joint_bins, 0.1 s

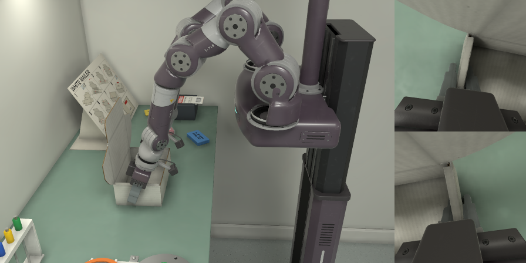R joints -18 43 70 54 53 -11 -36, 465 -96 871, 38 -4 -93, 0 -100 5, 15. L joints -13 36 77 52 55 -10 -43, 464 127 885, 37 6 -93, 2 -100 -6, 16. Torso joints 886. Base. Camera 178 1079 1650, 7 -87 -48, -100 -7 -2

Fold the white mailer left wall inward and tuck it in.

128 128 128 128 128 128 128 23 128 130 128 126 127 128 129 39 128 128 128 128
